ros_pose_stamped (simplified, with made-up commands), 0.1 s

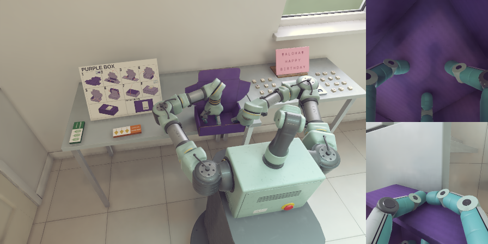R 454 -94 832, 54 -14 -83, -67 52 -53, 17, tips 0 -9 147, 8 3 143, -27 16 146. L 485 64 818, 2 -2 -100, 24 97 -1, 56, tips 0 36 146, 31 -17 146, -32 -18 146. Base. Camera -359 354 1724, 69 -10 -72, -16 -99 -2
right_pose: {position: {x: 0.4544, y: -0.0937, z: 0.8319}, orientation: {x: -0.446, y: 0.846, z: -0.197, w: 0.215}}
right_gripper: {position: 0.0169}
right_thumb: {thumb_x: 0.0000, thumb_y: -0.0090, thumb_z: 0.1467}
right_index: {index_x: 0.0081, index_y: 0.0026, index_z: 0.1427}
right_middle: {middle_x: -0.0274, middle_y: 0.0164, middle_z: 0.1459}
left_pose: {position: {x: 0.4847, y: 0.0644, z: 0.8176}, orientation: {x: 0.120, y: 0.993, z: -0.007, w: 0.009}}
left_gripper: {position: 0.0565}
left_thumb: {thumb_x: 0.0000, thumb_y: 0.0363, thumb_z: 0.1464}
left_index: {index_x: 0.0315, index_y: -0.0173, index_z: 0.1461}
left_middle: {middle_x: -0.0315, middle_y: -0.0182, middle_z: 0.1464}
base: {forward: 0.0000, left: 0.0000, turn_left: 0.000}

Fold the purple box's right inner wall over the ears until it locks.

right_pose: {position: {x: 0.4538, y: -0.0915, z: 0.8314}, orientation: {x: -0.447, y: 0.846, z: -0.197, w: 0.215}}
right_gripper: {position: 0.0101}
right_thumb: {thumb_x: 0.0000, thumb_y: 0.0164, thumb_z: 0.1296}
right_index: {index_x: -0.0152, index_y: -0.0084, index_z: 0.1243}
right_middle: {middle_x: 0.0042, middle_y: -0.0026, middle_z: 0.1273}
left_pose: {position: {x: 0.4854, y: 0.0647, z: 0.8084}, orientation: {x: 0.123, y: 0.992, z: -0.013, w: 0.010}}
left_gripper: {position: 0.0625}
left_thumb: {thumb_x: 0.0000, thumb_y: 0.0384, thumb_z: 0.1482}
left_index: {index_x: 0.0370, index_y: -0.0213, index_z: 0.1488}
left_middle: {middle_x: -0.0312, middle_y: -0.0180, middle_z: 0.1464}
